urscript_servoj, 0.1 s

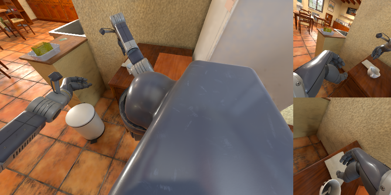R joints 68 79 -29 39 19 -82 12, 414 -768 135, -11 3 -99, 44 -89 -7, 30, tips 15 25 124, 21 70 125, 4 69 125, -13 70 122, -28 72 109. L joints -23 92 -106 55 66 -11 104, 457 -397 153, -29 -81 -50, -92 38 -7, 22, tips 15 -28 125, 21 -66 125, 4 -65 125, -12 -66 122, -27 -68 109. Torso joints 600. Camera 55 -78 528, 17 -62 -76, -96 -27 0
servoj([1.1828, 1.3827, -0.5136, 0.6884, 0.3382, -1.4397, 0.2152]) # right
rq_move(176) # right
set_thumb([0.015, 0.025, 0.124]) # right
set_index([0.021, 0.070, 0.125]) # right
set_middle([0.004, 0.069, 0.125]) # right
set_ring([-0.013, 0.070, 0.122]) # right
set_little([-0.028, 0.072, 0.109]) # right
servoj([-0.3971, 1.6017, -1.8571, 0.9610, 1.1499, -0.1842, 1.8184]) # left
rq_move(195) # left
set_thumb([0.015, -0.028, 0.125]) # left
set_index([0.021, -0.066, 0.125]) # left
set_middle([0.004, -0.065, 0.125]) # left
set_ring([-0.012, -0.066, 0.122]) # left
set_little([-0.027, -0.068, 0.109]) # left
set_torso([0.600])

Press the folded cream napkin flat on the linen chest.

servoj([1.1166, 1.4255, -0.5245, 0.5067, 0.3122, -1.3798, 0.2461]) # right
rq_move(175) # right
set_thumb([0.015, 0.024, 0.125]) # right
set_index([0.021, 0.069, 0.126]) # right
set_middle([0.004, 0.069, 0.126]) # right
set_little([-0.027, 0.072, 0.109]) # right
rq_move(196) # left
set_thumb([0.015, -0.029, 0.124]) # left
set_index([0.021, -0.065, 0.125]) # left
